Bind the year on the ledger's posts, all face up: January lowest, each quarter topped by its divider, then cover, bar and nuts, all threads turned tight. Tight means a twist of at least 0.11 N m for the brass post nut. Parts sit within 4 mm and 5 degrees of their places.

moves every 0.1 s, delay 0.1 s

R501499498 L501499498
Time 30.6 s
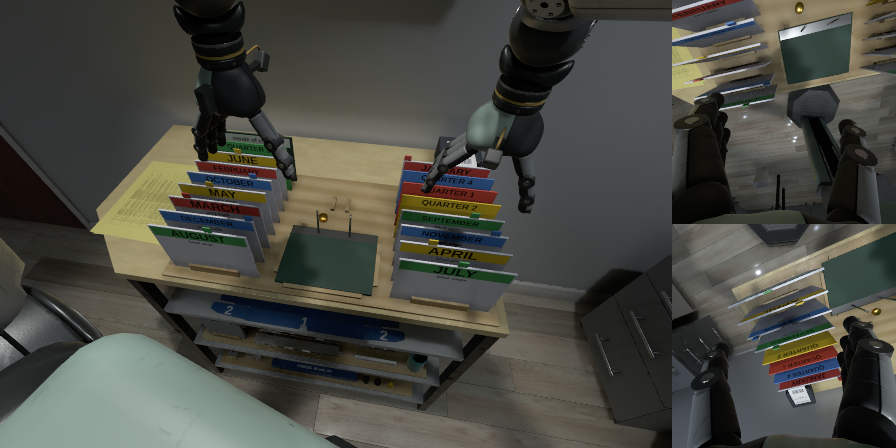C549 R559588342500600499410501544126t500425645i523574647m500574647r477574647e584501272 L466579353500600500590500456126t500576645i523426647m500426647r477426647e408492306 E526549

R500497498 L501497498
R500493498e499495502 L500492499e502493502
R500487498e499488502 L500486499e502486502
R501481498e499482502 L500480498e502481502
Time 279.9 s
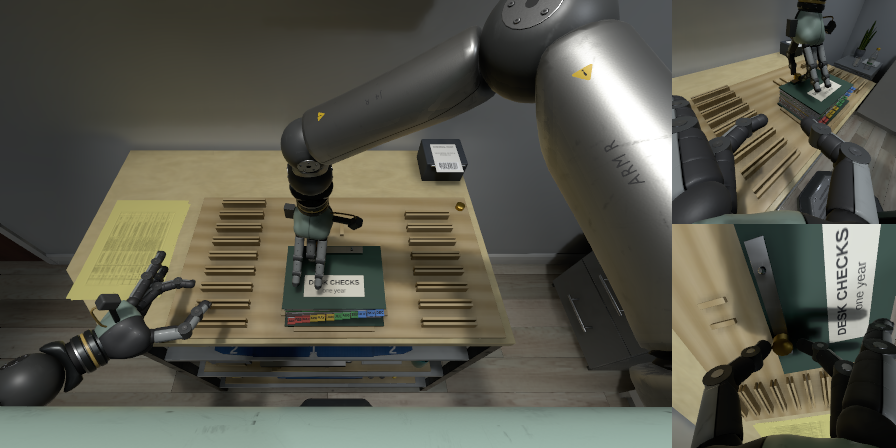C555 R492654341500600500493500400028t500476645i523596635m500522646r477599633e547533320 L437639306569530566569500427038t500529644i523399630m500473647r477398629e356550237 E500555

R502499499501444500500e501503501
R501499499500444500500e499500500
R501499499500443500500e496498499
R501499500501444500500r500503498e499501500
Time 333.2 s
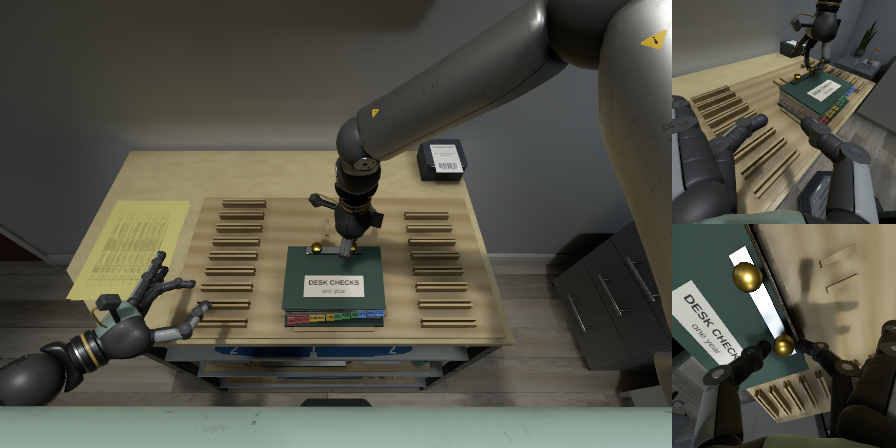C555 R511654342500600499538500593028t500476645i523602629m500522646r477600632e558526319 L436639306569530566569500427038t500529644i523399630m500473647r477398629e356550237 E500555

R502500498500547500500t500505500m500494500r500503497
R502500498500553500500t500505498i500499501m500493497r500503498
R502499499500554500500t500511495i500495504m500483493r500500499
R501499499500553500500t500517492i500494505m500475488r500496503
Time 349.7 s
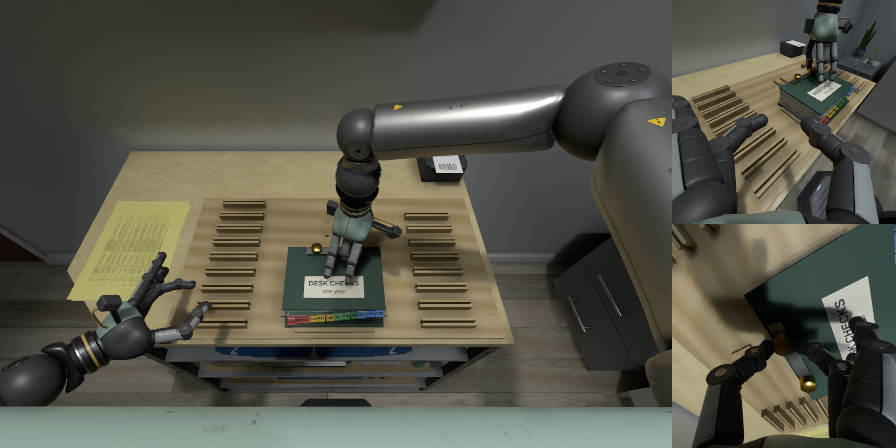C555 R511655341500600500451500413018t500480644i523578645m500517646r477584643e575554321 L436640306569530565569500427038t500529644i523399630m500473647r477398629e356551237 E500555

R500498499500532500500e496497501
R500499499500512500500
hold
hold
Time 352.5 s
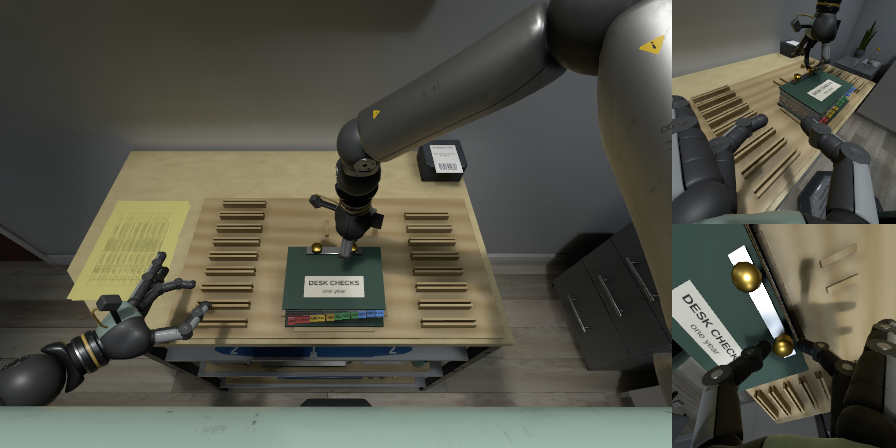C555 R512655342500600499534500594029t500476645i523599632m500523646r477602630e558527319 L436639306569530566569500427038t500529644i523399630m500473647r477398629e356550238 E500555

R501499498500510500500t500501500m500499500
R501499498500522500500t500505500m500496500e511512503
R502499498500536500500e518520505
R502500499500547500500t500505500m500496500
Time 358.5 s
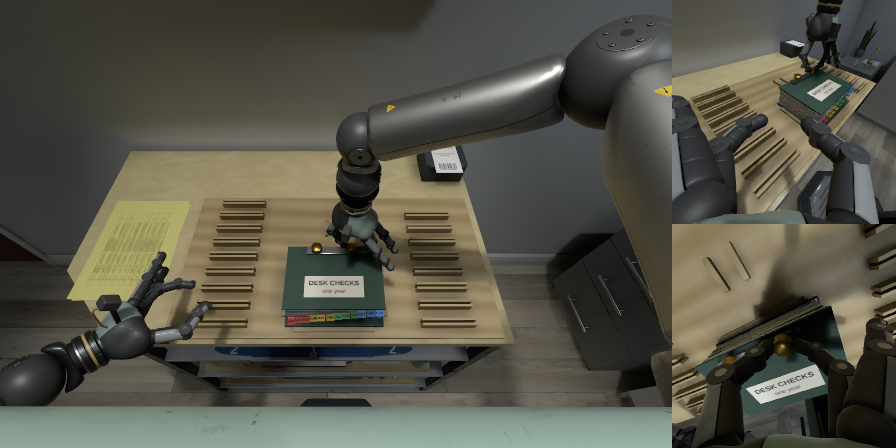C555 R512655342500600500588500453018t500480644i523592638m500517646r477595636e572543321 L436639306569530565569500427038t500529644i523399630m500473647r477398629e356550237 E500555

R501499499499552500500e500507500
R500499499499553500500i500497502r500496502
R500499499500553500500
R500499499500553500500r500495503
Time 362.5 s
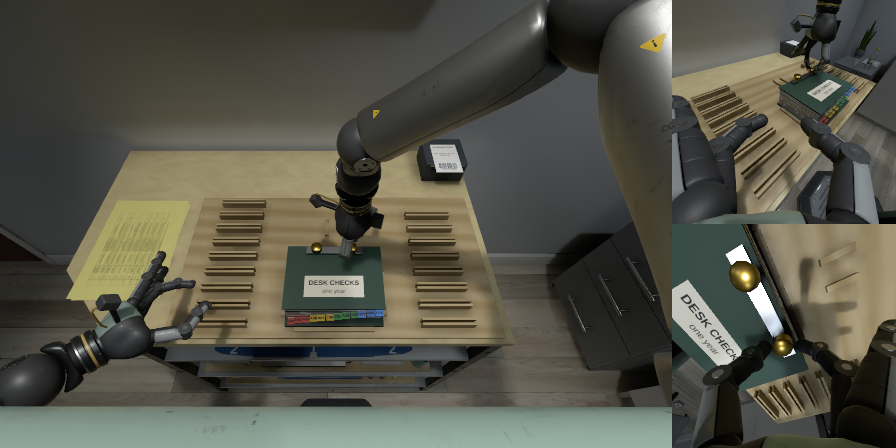C555 R512654342500600500536500593025t500478645i523601630m500520646r477603629e558526319 L436639306569530566569500427038t500529644i523399630m500473647r477398629e355550237 E500555

R502500499500508501500t500499500m500496500e506506502
R501500499500517500500t500512496i500499500m500484494r500498502e512514504
R501499499500525500500t500523490i500497503m500469484r500495504
R502499499500528500500t500531484i500494505m500459474r500494505
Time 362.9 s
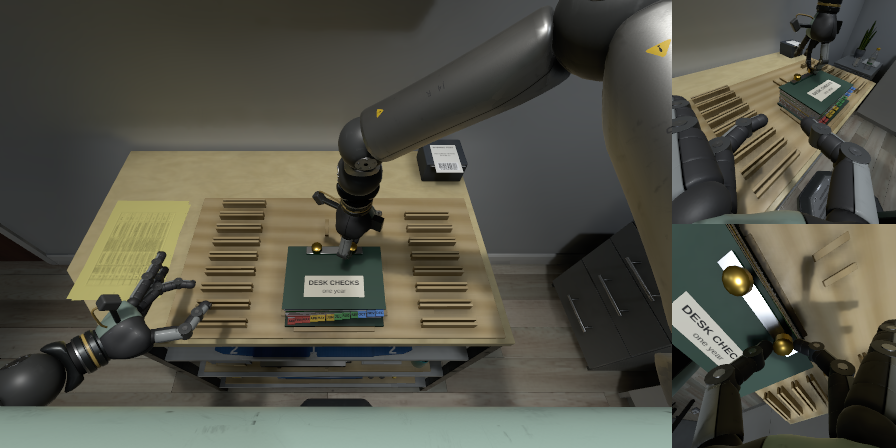C555 R512655342500600500549500587021t500478645i523601631m500517646r477602630e562529320 L436639306569530566569500427038t500529644i523399630m500473647r477398629e356550237 E500555

R502499499500529500500i500494505r500494505
R501499499500529500500t500530485i500493505r500494505
R502498499500529500500r500494505
R502498499500529500500i500496503r500494504
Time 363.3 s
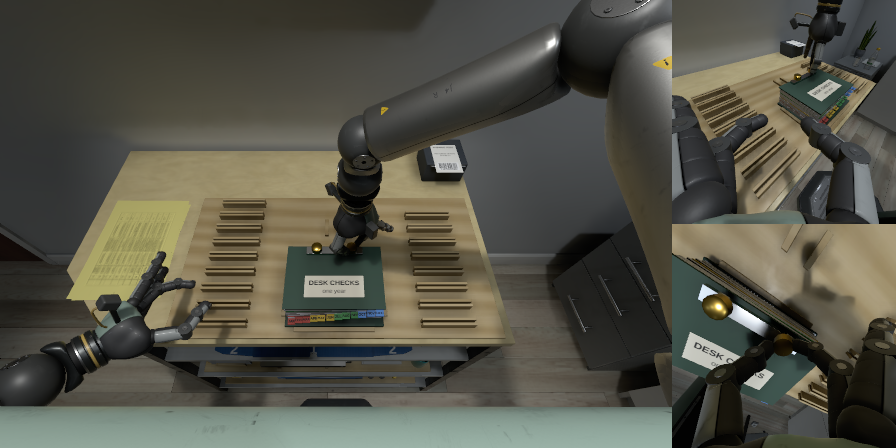C555 R512655342500600500581500558018t500480644i523593637m500516645r477595635e565534321 L436639306569530565569500427038t500529644i523399630m500473647r477398629e356550237 E500555

R502499499500530500500i500495503r500496503
R502499499500529500500r500497502
R502498499500528500500i500498501m500461475r500497502
R502499499500529500500i500497502r500499501
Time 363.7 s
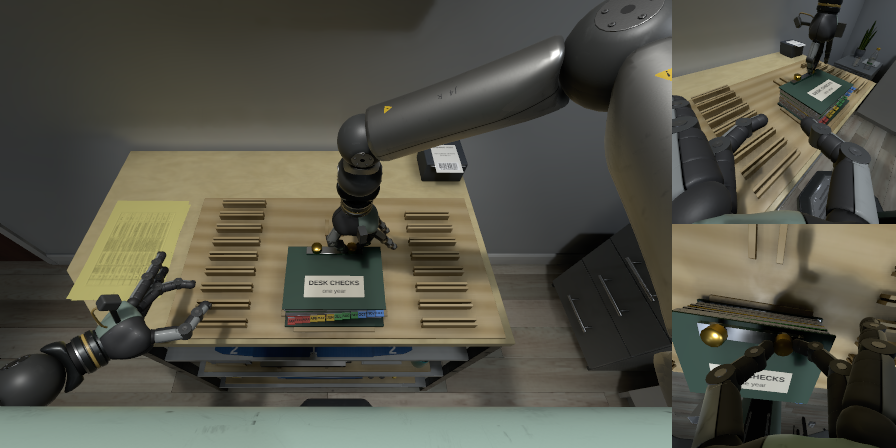C555 R512655342500600500598500517018t500480644i523587641m500516645r477590640e568537321 L436639306569530565569500427038t500529644i523399630m500473647r477398629e356550237 E500555

R502499499500529500500
R502498499500529500500
R502499499500529500500i500499500
R502499499500529500500
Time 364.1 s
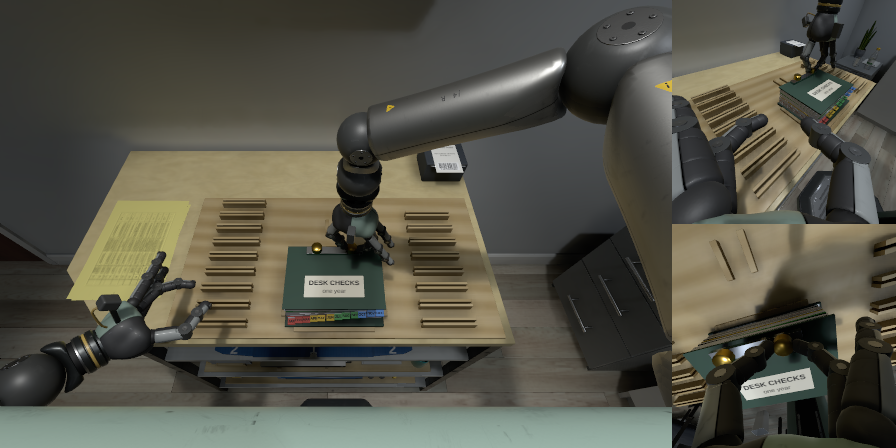C555 R512655341500600500596500473018t500480644i523585643m500516645r477588641e571541321 L436639306569530565569500427038t500529644i523399630m500473647r477398629e356550237 E500555

R502498499500528500500
R502499499500528500500i500498501
R502499499500529500500i500496502
R502498499500529500500
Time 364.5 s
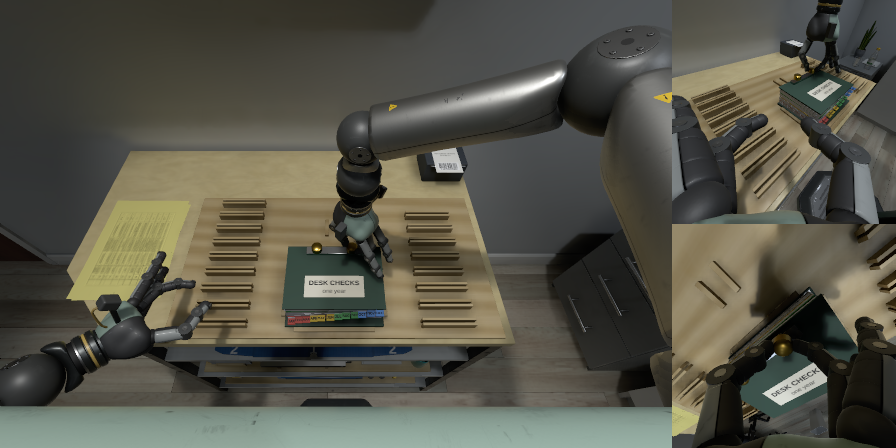C555 R512655341500600499576499435018t500480644i523584643m500516645r477588641e573545321 L436639306569530565569500427038t500529644i523399630m500473647r477398629e356550237 E500555

R502499499500529500500
R501499499501529500500e498501500
R501498498501529500500i500498501
R501499499500528500500
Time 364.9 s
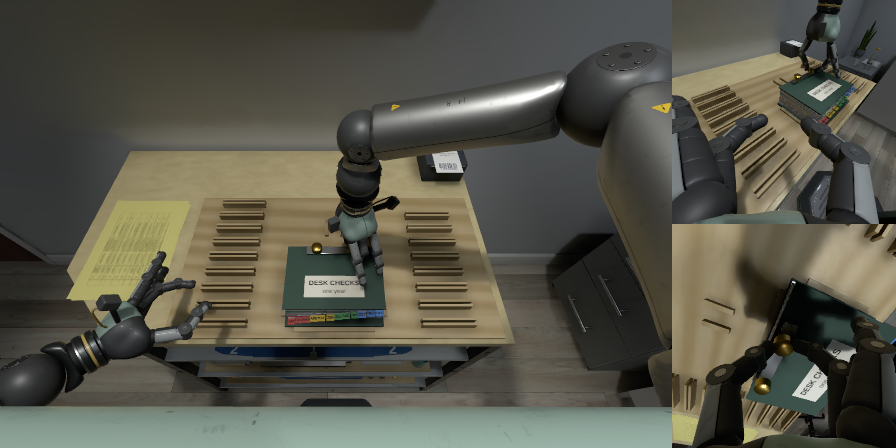C555 R512655341500600500540500409018t500481644i523580644m500516646r477588641e573548321 L436639306569530565569500427038t500529644i523399630m500473647r477398629e356550237 E500555

R502499499500529501500
R502498499500529501500e502505500 Le500502500
R501498499500528500500
R501499499500529500500
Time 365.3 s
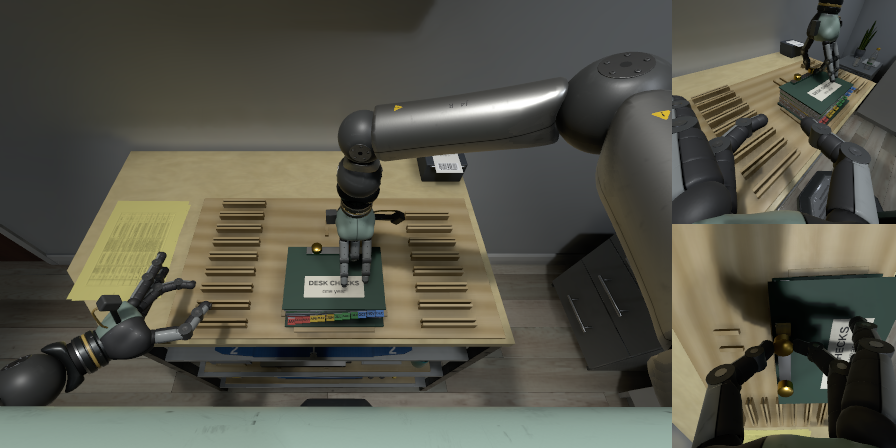C555 R512655341500600500493500400018t500481644i523579645m500516646r477588641e575551321 L436640306569530566569500427038t500529644i523399630m500473647r477398629e356551237 E500555

R501499499500529500500
R501498499500529500500
R501498499500529500500
R501499499500529500500e499503500
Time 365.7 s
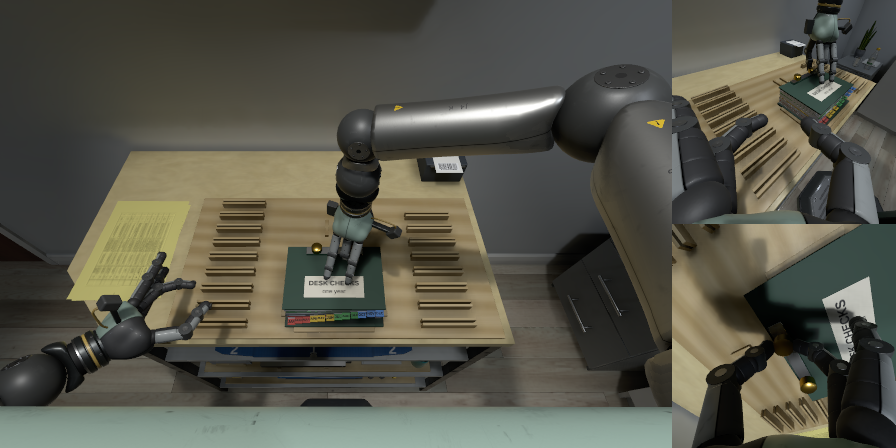C555 R511655341500600500455500410018t500481644i523579645m500516646r477588641e576554321 L436640306569530565569500427038t500529644i523399630m500473647r477398629e356551237 E500555

R501499499500526500500
R501498499500516500500e497498501
R501499499500497500500e497500501
hold
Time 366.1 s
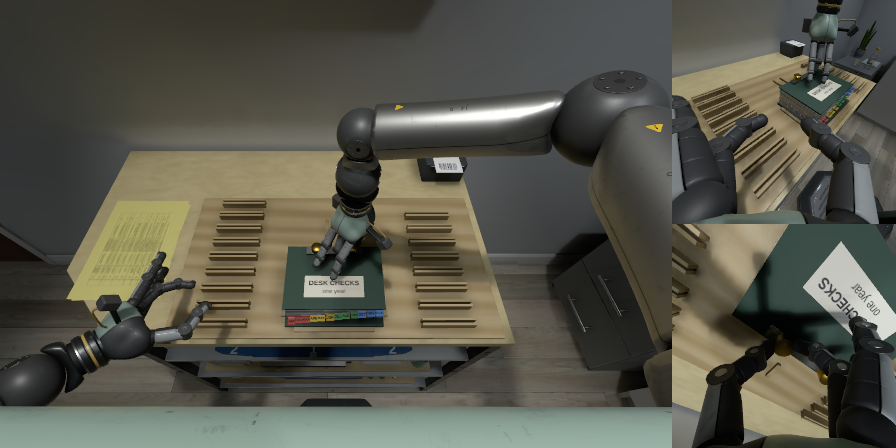C555 R511655341500600499427500432018t500481644i523579645m500516646r477588641e576555321 L436639306569530565569500427038t500529644i523399630m500473647r477398629e355550237 E500555

hold
hold
hold
R501499499500505500500
R501499499500510500500
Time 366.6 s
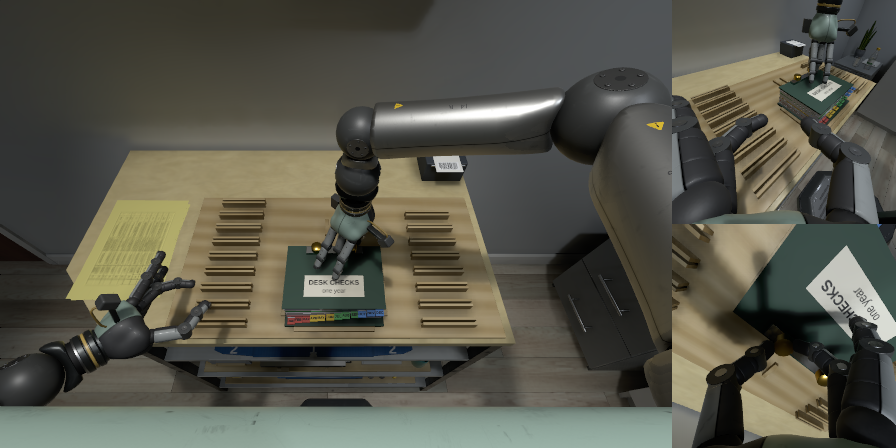C555 R511654341500600499432500427018t500481644i523579645m500516646r477588641e576555321 L436639306569530565569500427038t500529644i523399630m500473647r477398629e356550237 E500555

R501499499500512500500e498496500
R501499499501511501500e498491501
R501499499501507500500
hold
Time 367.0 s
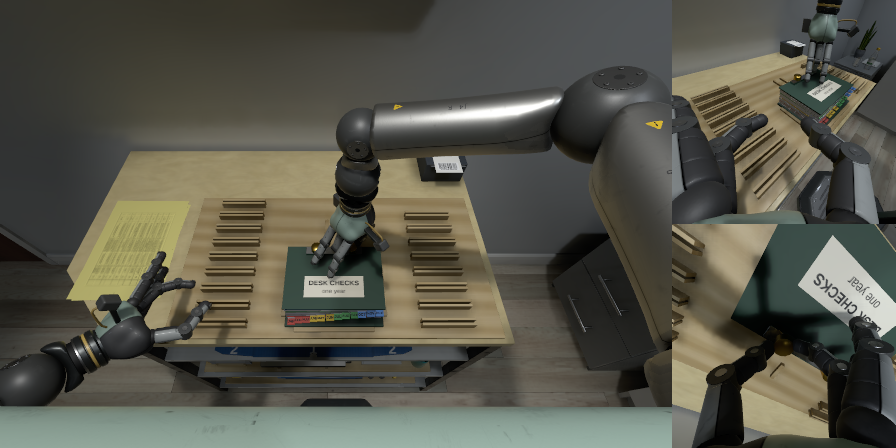C555 R511655341500600500421500438018t500481644i523579645m500516646r477588641e575554321 L436639306569530566569500427038t500529644i523399630m500473647r477398629e355550237 E500555

hold
Rt500522490m500469483
R502499500t500508497m500488496
Rt500499500m500499500r500501500
R502498499m500499500
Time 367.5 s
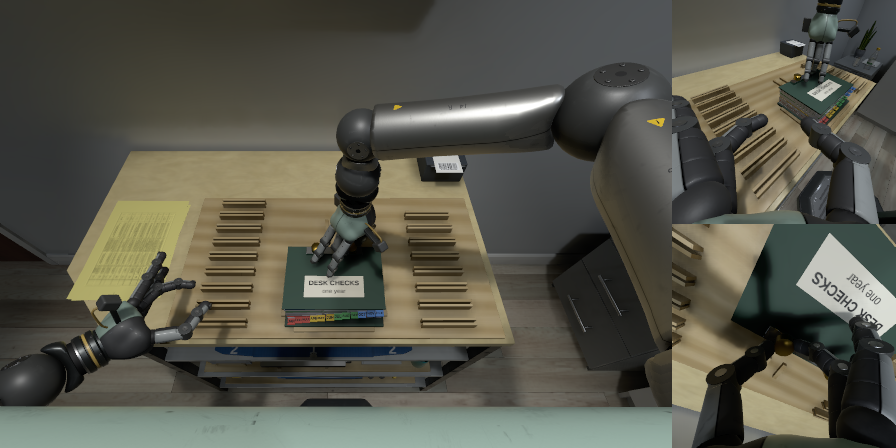C555 R511655342500600500420500440019t500481644i523579645m500518646r477588641e575553321 L436639306569530565569500427038t500529644i523399630m500473647r477398629e355550237 E500555

R501494499t500499500m500499500
R501490500t500499500m500499499r500500501
R501485499t500497500m500501499r500499501e499484501
R503483498t500493500i500508496m500507499r500504497e500478500
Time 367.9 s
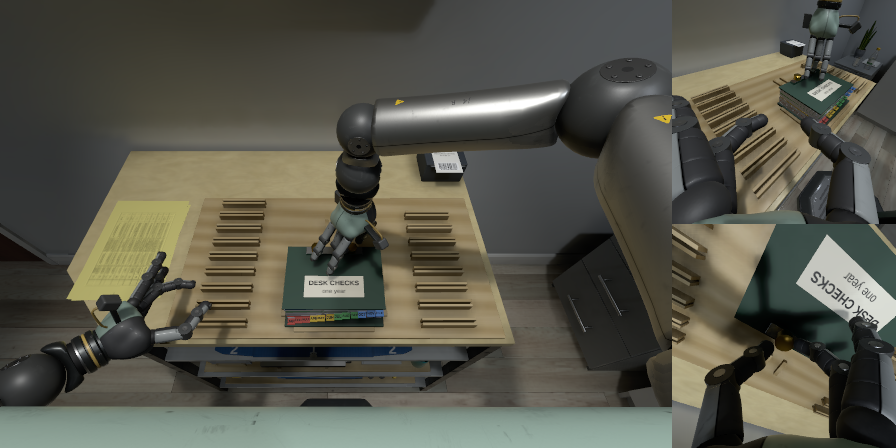C555 R512652342500600500420500440022t500478644i523579645m500519646r477588641e575550321 L436640306569530565569500427038t500529644i523399630m500473647r477398629e355551237 E500555

R510482499499500502500t500490500i500514492m500511500r500509493e511482497
R521484500499499503500t500488501i500514492m500512501r500508494e526487494
R535486501499499504500t500492501i500512492r500508494
R546490501499500505500t500495500i500509493r500511491
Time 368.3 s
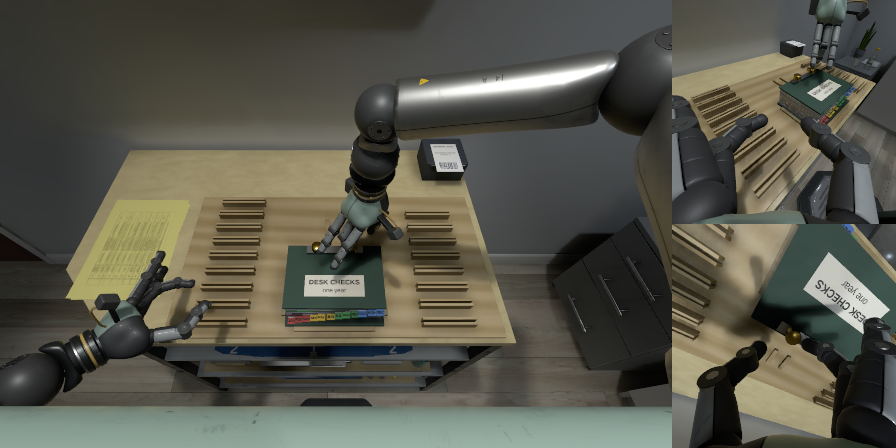C555 R520644342496600499421497439045t500468645i523594636m500531647r477592638e586543318 L437639306569530565569500427038t500529644i523399630m500473647r477398629e356550237 E500555

R551492500499500505500m500502500
R550492499500500505500i500504497
R550493498500500505500i500504496r500506494
R549493497500500505500r500504496e543496471
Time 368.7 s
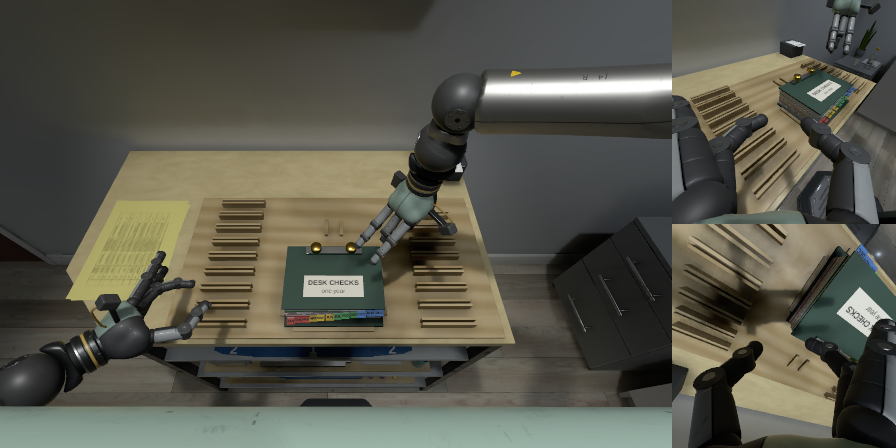C555 R539641342489599498421491440049t500466645i523599633m500533647r477599633e603542310 L436639306569530565569500427038t500529644i523399630m500473647r477398629e355550237 E500555

R550492496500500505500i500503497r500503498
R548493496500500504500
R542495496501501504500i500502499r500504496
R533495496501501503500
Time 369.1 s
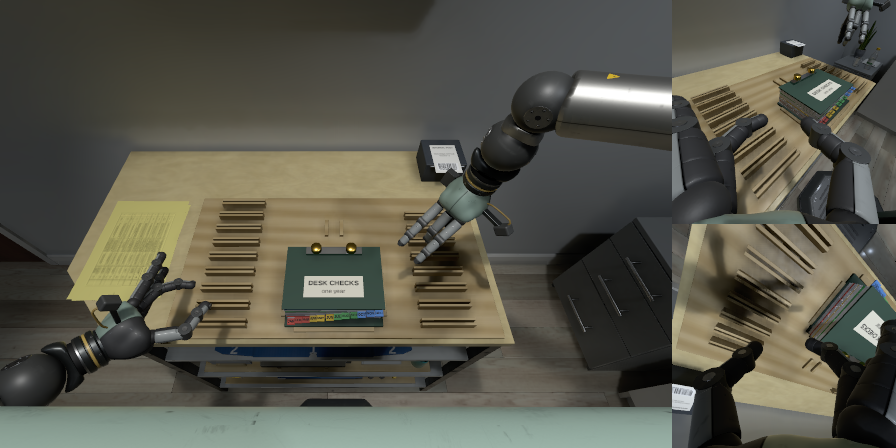C555 R559639341482598499422485439049t500466645i523602630m500533647r477601631e622542296 L436640306569530565569500427038t500529644i523399630m500473647r477398629e355551237 E500555

R523496496
R514498497500500501500
R506499498
R502499499
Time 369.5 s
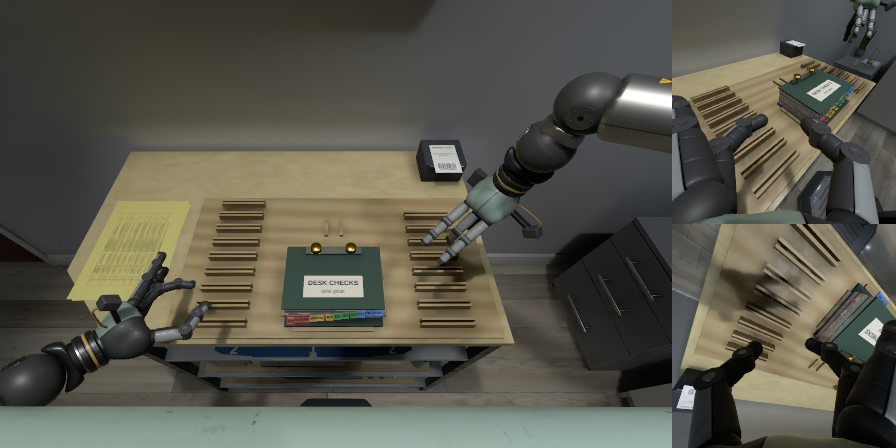C555 R568638339479598500422483440049t500466645i523603629m500533647r477603629e629543288 L436639306569530565569500427038t500529644i523399630m500473647r477398629e355551237 E500555

hold
hold
hold
hold
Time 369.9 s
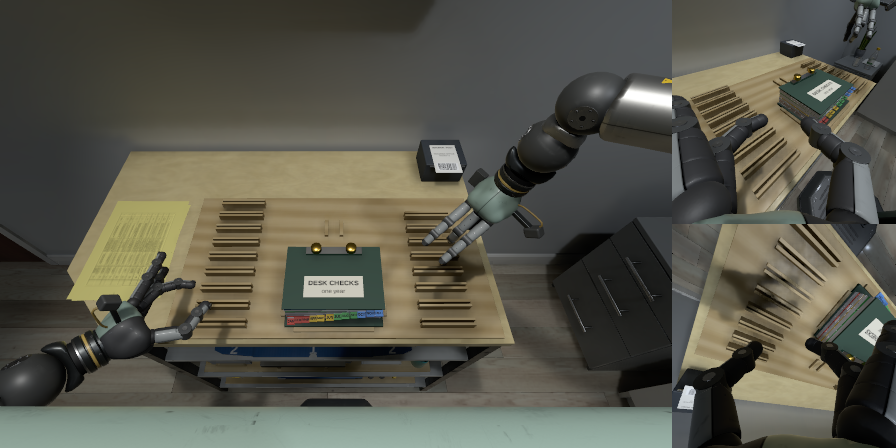C555 R568638339479598499422483440049t500466645i523603629m500533647r477603629e630543287 L436639306569530565569500427038t500529644i523399630m500473647r477398629e355551237 E500555

hold
hold
hold
hold
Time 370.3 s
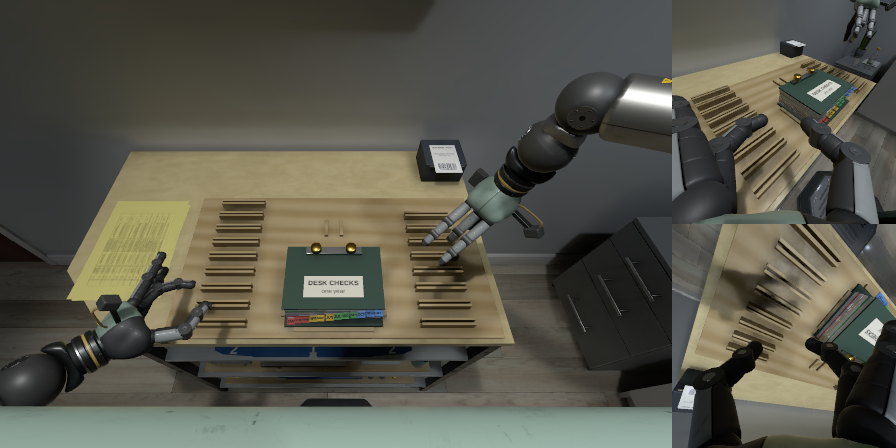C555 R568638339479598499422483440049t500466645i523603629m500533647r477603629e629543287 L436639306569530565569500427038t500529644i523399630m500473647r477398629e355551237 E500555

done
